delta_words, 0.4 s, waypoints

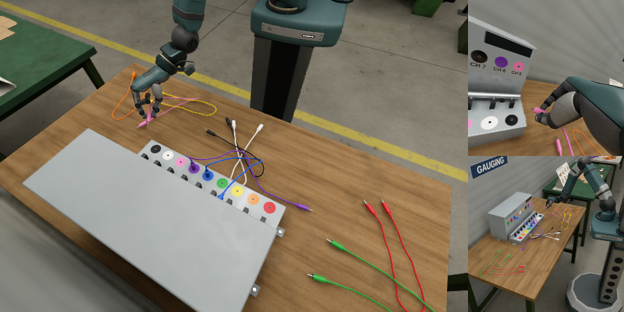R -259 488 474, -13 91 -41, -90 -27 -33, 3, tips 16 34 125, 16 58 126, 7 45 65. Camera 1447, -1 83 55, 100 1 0

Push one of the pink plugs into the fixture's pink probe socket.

R right 12 up 21 near 15 tipaway 11 ccw 11 tipleft 6 close 3t501506499i501493498m500500500
